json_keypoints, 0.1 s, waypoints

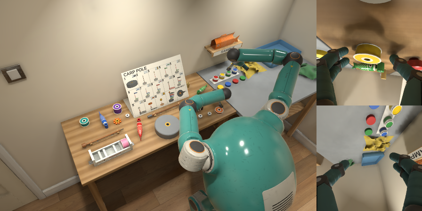R 522 -465 234, 23 -69 -69, 97 18 14, 84, tips 0 -49 145, 12 47 147, -12 57 147. L 532 -262 21, 63 -15 -76, 11 99 -11, 81, tips 0 50 146, 12 -48 147, -12 -48 147. Base. Camera -272 611 1151, 59 -34 -73, -50 -87 0
{"right": {"points": [494.7, -382.5, 316.6, 471.1, -474.4, 226.5, 572.5, -455.7, 241.1], "thumb": [0.0, -49.0, 145.5], "index": [11.5, 47.4, 146.8], "middle": [-11.5, 57.1, 146.8]}, "left": {"points": [456.3, -243.2, 112.6, 537.6, -211.6, 15.8, 526.9, -311.7, 27.1], "thumb": [0.0, 49.9, 145.8], "index": [11.5, -48.4, 146.8], "middle": [-11.5, -48.4, 146.8]}, "base": [0.0, 0.0, 0.000]}

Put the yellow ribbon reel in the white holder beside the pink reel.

{"right": {"points": [494.7, -382.1, 316.5, 470.9, -474.1, 226.5, 572.7, -455.3, 241.0], "index": [11.5, 48.3, 147.6], "middle": [-11.5, 57.0, 146.7]}, "left": {"points": [457.0, -243.6, 113.0, 537.2, -211.8, 15.6, 527.1, -311.6, 27.1], "thumb": [0.0, 50.2, 145.7], "index": [11.5, -48.8, 146.8], "middle": [-11.5, -48.8, 146.8]}, "base": [-0.1, -0.4, 0.000]}
